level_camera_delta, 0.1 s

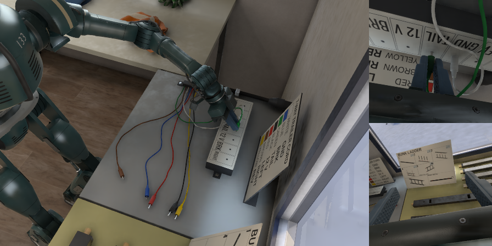R -425 485 133, 93 34 -17, -22 9 -97, 110. L 207 848 705, 57 80 -20, 33 0 94, 11. Base. Camera 919, 3 77 64, 100 -4 0

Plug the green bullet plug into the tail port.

R500500500 L499504501501500501489 B500500500
